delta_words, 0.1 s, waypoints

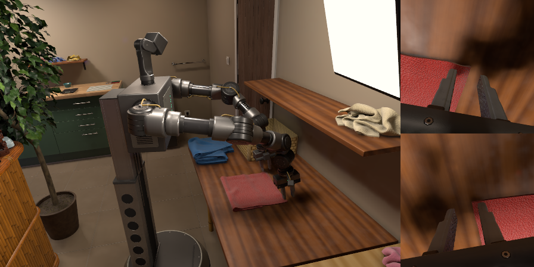R 368 780 1012, 17 99 3, -97 17 -18, 31. L 322 781 1267, 16 99 3, 97 -17 17, 31. Base. Camera 822, -2 40 92, 100 6 0

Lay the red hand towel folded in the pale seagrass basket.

R left 2 up 6 tipaway 0 L left 2 up 6 tipaway 0 B500500500
